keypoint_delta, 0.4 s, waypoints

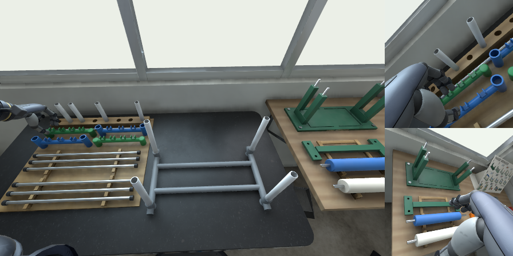R 470 267 208, 0 100 0, 56 0 83, 96, tips 15 -12 123, 21 106 124, 4 106 125, -13 107 122, -28 104 102. L -558 472 419, 0 100 -1, -8 -1 -100, 30, tips 15 -24 124, 23 -69 125, 6 -69 125, -10 -40 66, -21 -39 59. Base. Head 6 49. Camera 610, 0 75 66, 100 0 0

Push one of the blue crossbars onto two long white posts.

R500500500 L490558501505500503494498503t500499500i500501500m500501500r500500500l500500500 B500500500 E501500
